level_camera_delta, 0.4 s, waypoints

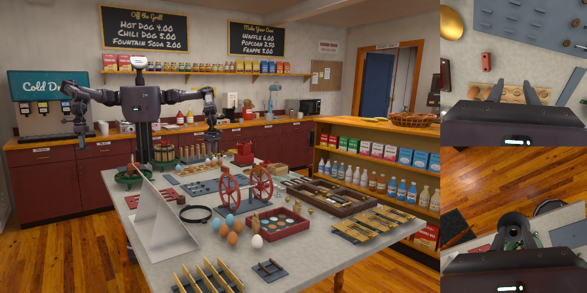R -820 339 1567, 0 100 0, -22 0 98, 33. L -58 444 1831, 0 100 0, -79 -1 -61, 42. Base. Camera 621, 0 22 98, 100 1 0

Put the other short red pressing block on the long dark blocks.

R501499500500500500467 L583532532500497500500 B500500500
